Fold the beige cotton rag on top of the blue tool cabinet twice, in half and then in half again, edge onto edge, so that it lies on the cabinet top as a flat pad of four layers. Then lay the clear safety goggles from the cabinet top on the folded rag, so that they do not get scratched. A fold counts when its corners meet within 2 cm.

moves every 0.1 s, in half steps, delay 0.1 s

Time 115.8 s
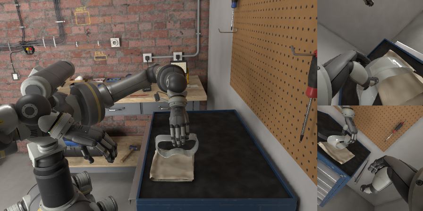C521 R458585376520598507598480503045t513510604i518568605m503568605r489569602l477570592e354568348 L507602420503600499508500600036t512484604i518436605m503436605r489437601l477439592e491562518

L488522467
L493526482
L496530492
L498528496t501491498i500505499m501503499
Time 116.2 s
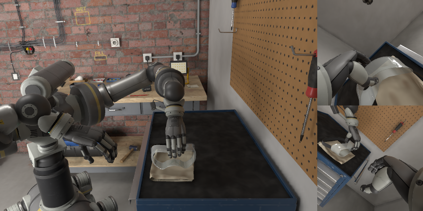C521 R458585376520598507598480503045t513510604i518568605m503568605r489569602l477570592e354568348 L505607414503600499508501600036t512484604i518436605m503436605r489437601l477439592e492561514

L500518500t500497500i500502500m500501500
Lt500501500i500499500m500499500
L500500500r500499500l500499500
Lt500501500i500499500m500499500r500498500l500498500
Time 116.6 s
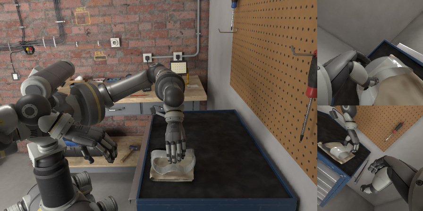C521 R458585376520598507598480503045t513510604i518568605m503568605r489569602l477570592e354568348 L504611413503600499508501600038t512486604i518435605m503435605r489437601l477439592e492562513

Li500499500m500499500
Lt500503500i500497500m500497500r500496500l500496500
Lt500507500i500494500m500493500r500493500l500492500
Lt500508500i500493500m500493500r500491501l500489500
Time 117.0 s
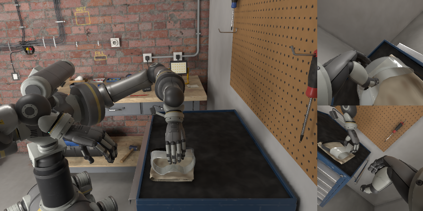C521 R458585376520598507598480503045t513510604i518568605m503568605r489569602l477570592e354568348 L504611413503600499508501600042t512487604i518432605m503433605r489434601l477436592e492562513

Ll500492500
hold
Ll500499500
Ll500499500
Ll500498500
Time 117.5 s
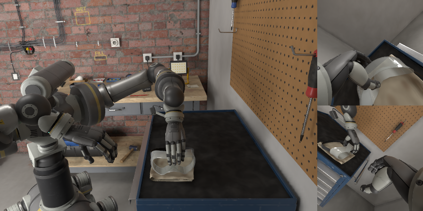C521 R458585376520598507598480503045t513510604i518568605m503568605r489569602l477570592e354568348 L504611413503600499508501600055t512494604i518426605m503427605r489426602l477425592e492562513

hold
hold
L500478500t500501500
L500456500i500499500m500499500r500499500l499498499
L498432502
